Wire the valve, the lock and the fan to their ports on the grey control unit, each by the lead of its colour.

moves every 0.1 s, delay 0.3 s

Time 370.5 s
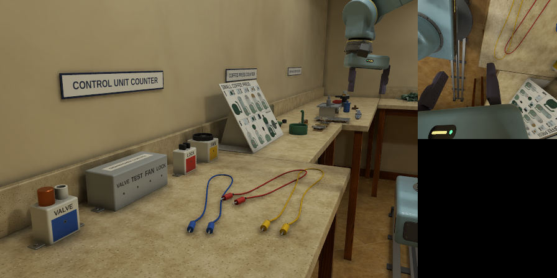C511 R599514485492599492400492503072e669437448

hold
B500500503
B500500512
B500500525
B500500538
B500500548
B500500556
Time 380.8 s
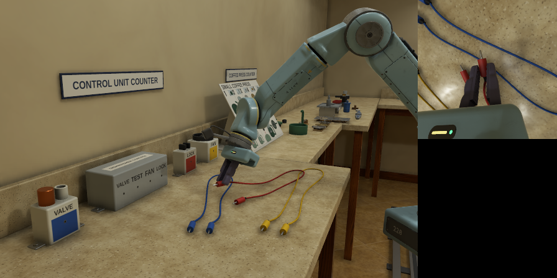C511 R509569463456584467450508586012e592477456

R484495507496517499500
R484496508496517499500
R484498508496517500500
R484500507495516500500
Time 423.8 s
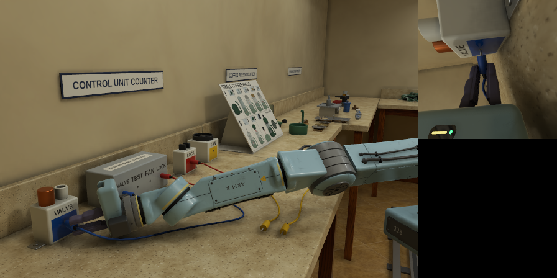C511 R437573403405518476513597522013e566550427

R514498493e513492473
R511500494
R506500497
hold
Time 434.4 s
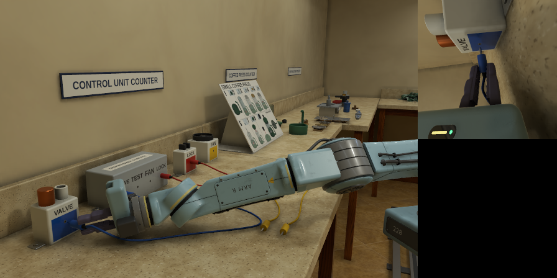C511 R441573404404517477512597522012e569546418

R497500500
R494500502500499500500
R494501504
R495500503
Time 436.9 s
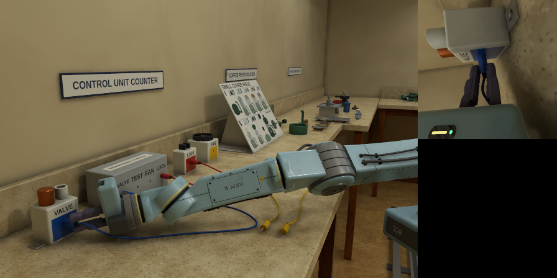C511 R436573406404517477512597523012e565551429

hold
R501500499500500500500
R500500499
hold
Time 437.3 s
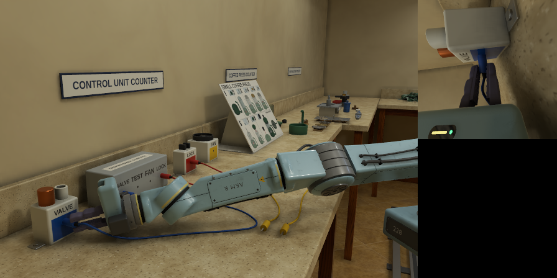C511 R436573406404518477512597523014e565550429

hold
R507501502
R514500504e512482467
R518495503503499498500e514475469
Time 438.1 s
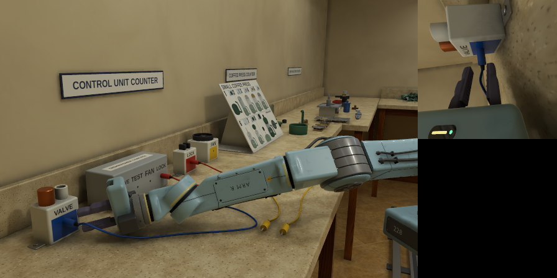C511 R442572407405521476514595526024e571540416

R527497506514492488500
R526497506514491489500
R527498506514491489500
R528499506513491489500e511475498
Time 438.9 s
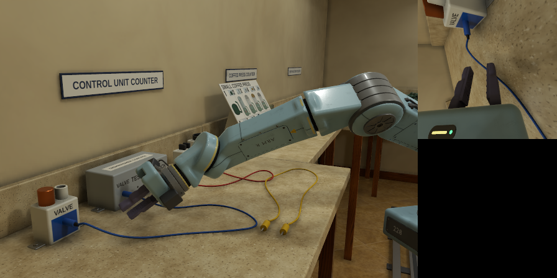C511 R465570412424558472529569566024e581511414

R529498507512488492500
R528497507512487493500
R528498507512486495500
R528498507512485496500
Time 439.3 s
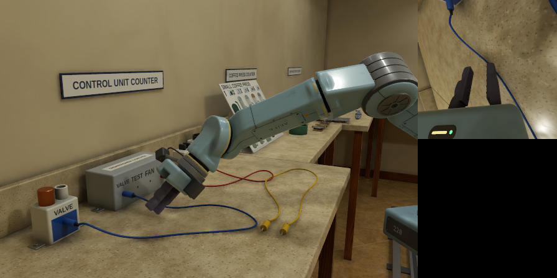C511 R478569416437572472524552582024e586502414

R528498507511485497500
R527498506510484498500
R527498506510483499500
R525498506509484500500
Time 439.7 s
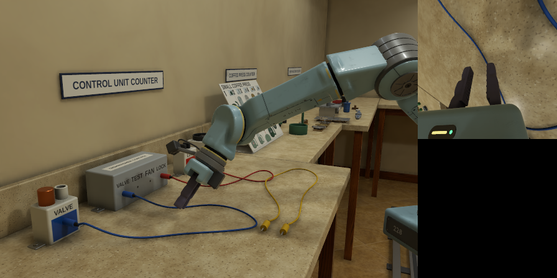C511 R491568419448581474508535593024e591494414

R525498506508483500500
R525498506508483501500
R523499506507483502500
R523499504505482502500
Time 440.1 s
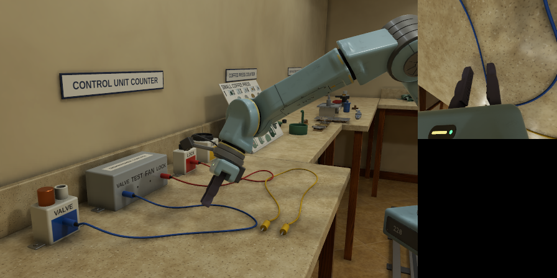C511 R503567421455585474484521596024e597486418

R523499505504482503500
R523499504504482503500
R522499503504482503500
R521500503502482503500
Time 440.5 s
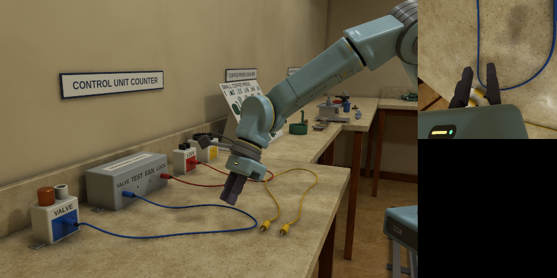C511 R513567424460587470458511590024e601478424

R521500503501481503500
R520501503501481503500
R520501502501482503500
R519502502500483503500
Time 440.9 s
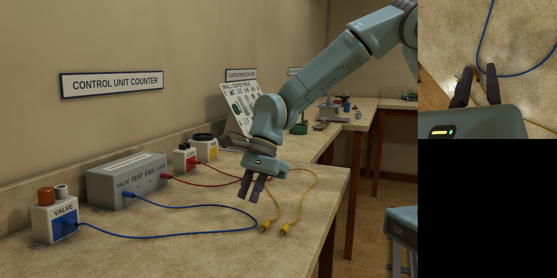C511 R523566426465586463434505575024e605472431

R516503501499485502500
R511504499499488502500
R506504498499492501500
R502503498500495500500
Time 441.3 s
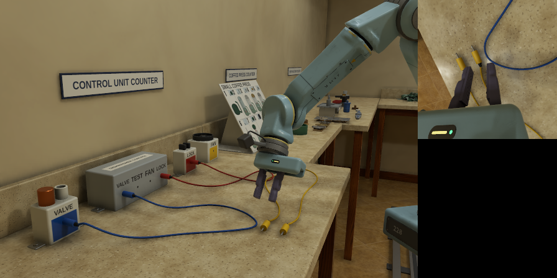C511 R532567426471585455416501555024e606469438

R500502500
hold
R500500500
hold
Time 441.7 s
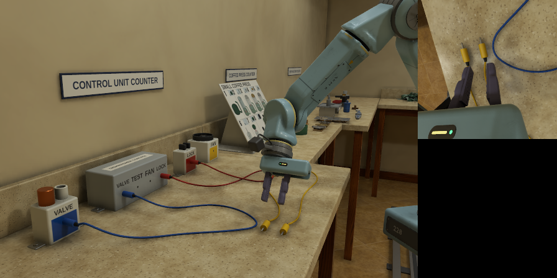C511 R534569426476584452411500545024e605470439

R498504497
R495510495500499500500
R493515492500498500500
R493517490500497501500e487513491
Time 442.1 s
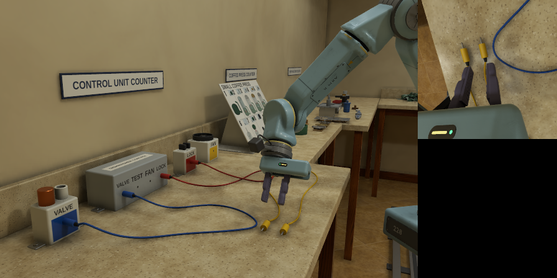C511 R534569426476584452411500545024e604470438

R494516490
R496514492
R498508495
R499503498
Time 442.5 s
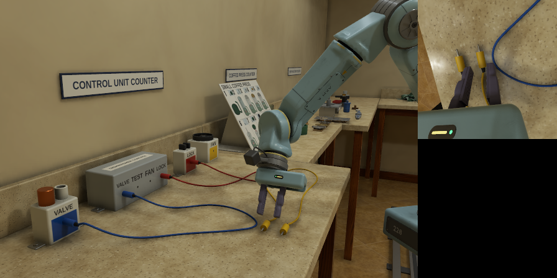C511 R531576421477584451409500542024e599475435

hold
hold
R501501500499501499500
R501502499499501499475
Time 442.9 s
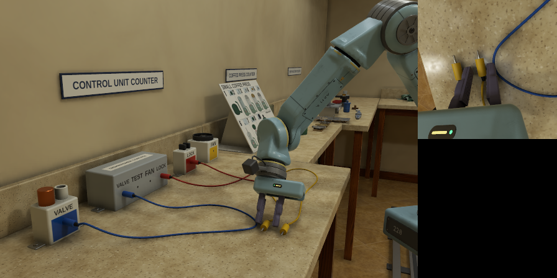C511 R530578420477584451409500542024e598477434

R501502499
hold
hold
R501502499
hold
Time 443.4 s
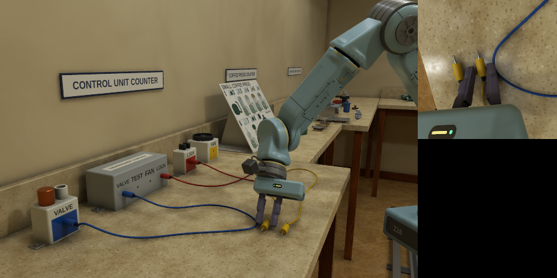C511 R530579420476584450410500543013e597477434

hold
hold
R500495500500501499500
R498488501500503499500
R495483504499507498500
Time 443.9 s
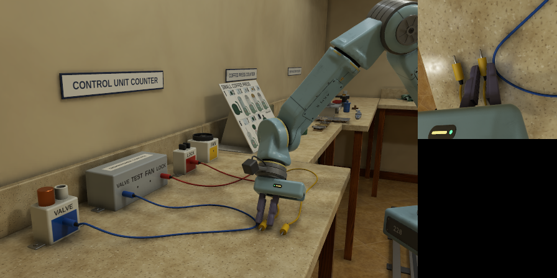C511 R530579420476584450410500543012e598477434

R492482507498511497500
R488483510498514497500
R484484514498517497500
R481487517497518497500
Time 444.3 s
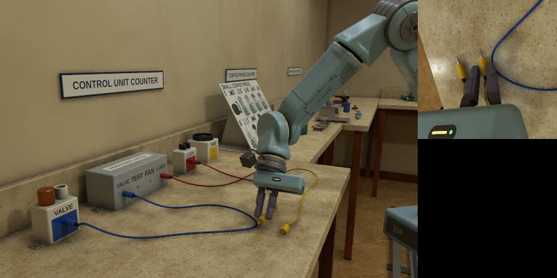C511 R529573421475584451414503550012e600474434

R480489517497517497500
R480492518496517497500
R480494518496518497500
R478495519496518497500
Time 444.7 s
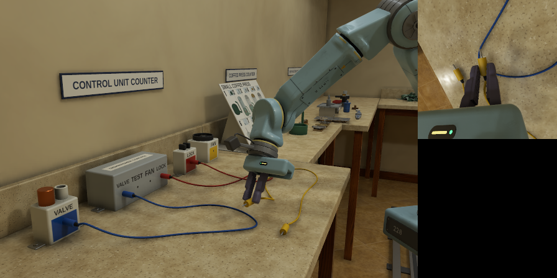C511 R521567427467583456429509570012e601474434

R479496518496517498500
R479497519496518498500
R478498519496518498500
R478500519496517499500
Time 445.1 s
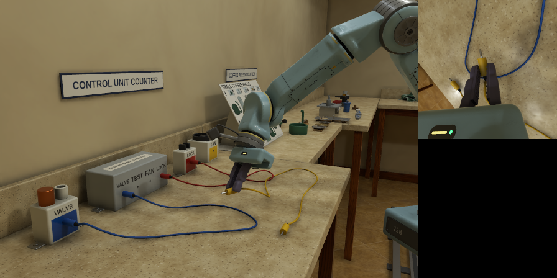C511 R512564435460583461451517585012e597477434

R479501519495517499500
R479501518495517499500
R479502518496518500500
R479503519496518500500
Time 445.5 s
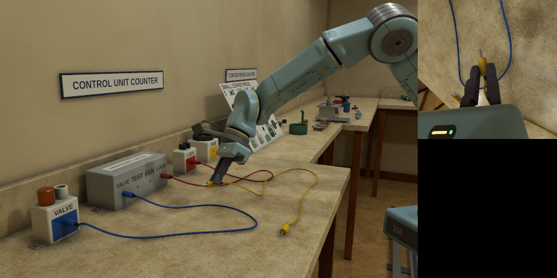C511 R503564443452582467476524594012e592482433

R479503518495517500500
R478505519495517501500
R479506518496517501500
R480507517496517501500
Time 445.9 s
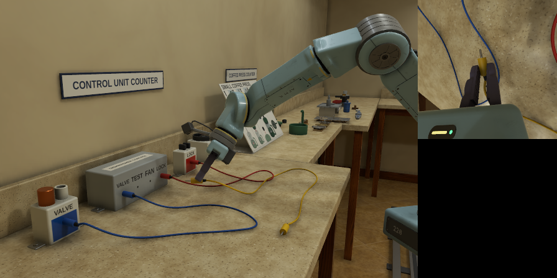C511 R493564452445580475502530595012e587489433

R480509517495517501500
R482510515496515502500
R486509512497513502500e490519494
R490508508498510501500e493516494
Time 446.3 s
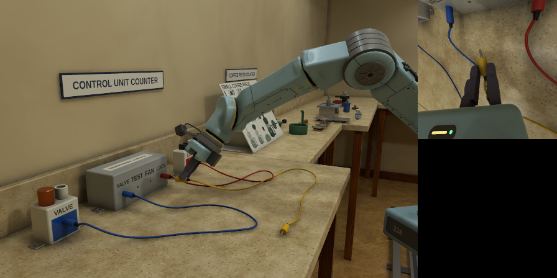C511 R484567459439578485526537589012e581497432

R493508504499506501500
hold
R499501501500501500500
hold
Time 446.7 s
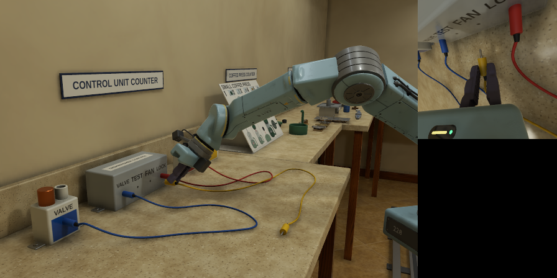C511 R478571464436577492540542581012e577503431

hold
R495501502
R489501505500500501500
R487501506
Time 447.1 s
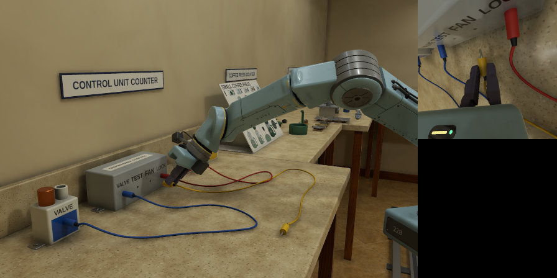C511 R477572464436576494542542581012e577504430

R489500505
R491500504
R492500504
R493499503
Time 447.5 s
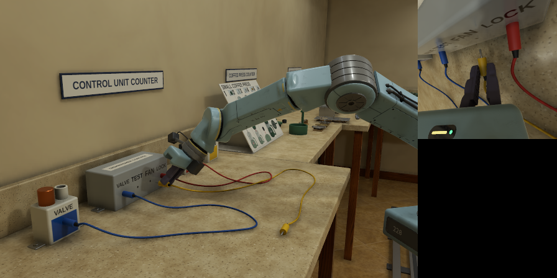C511 R473572466435576494541542581012e574508433

R494500503
hold
hold
R496500502
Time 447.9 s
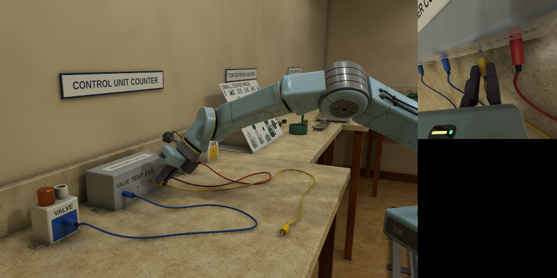C511 R470572468435576494541542581012e572510435

R494500504500500501500
R492500505
R491499505501501502500
R490499506
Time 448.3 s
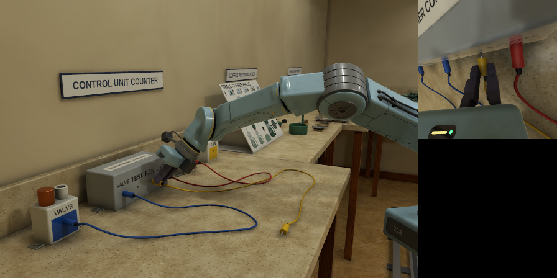C511 R469572468435576493541542581012e572511436

R490498506
R492498505501501502500
R492499505
hold
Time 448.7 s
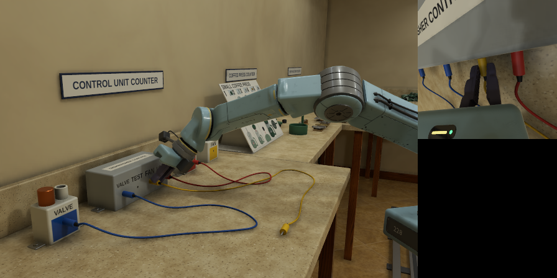C511 R467572469435576493541542581012e571512438

hold
R497500501500500501500
R501501499500500500500
R502501498
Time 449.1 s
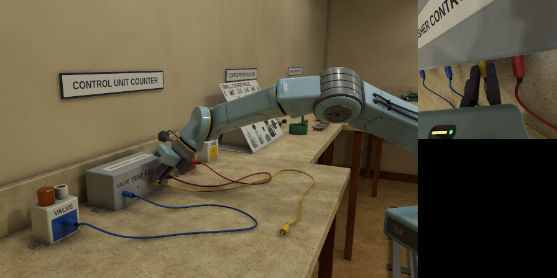C511 R467572469435576493541542581012e570512438

hold
hold
R502501499499500499513
hold
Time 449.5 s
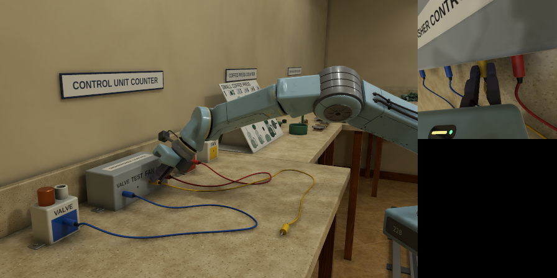C511 R467572469435575494541542581012e571512437

hold
hold
hold
R500499499
